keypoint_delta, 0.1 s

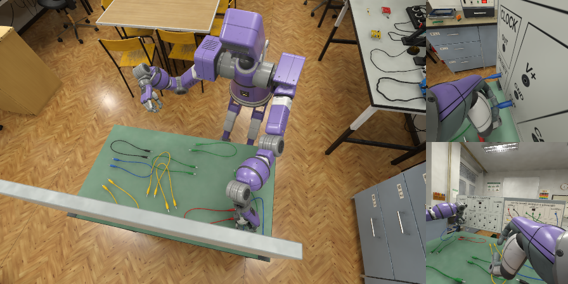R -299 787 629, 49 75 -45, -17 -43 -89, 10, tips 18 30 107, 18 65 108, 6 43 74, -10 41 66. L 82 905 87, -38 83 -41, -92 -34 17, 0, tips 16 -38 105, 19 -53 107, 7 -43 65, -10 -42 56. Base. Camera 1018, -4 87 49, 100 4 0

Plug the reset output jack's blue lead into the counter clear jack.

R499501496499498496501502504t500500500i500500500m500500500r500500500 L499500488498498500498498499t504485492i504516490m500499498r500500500 B500500500
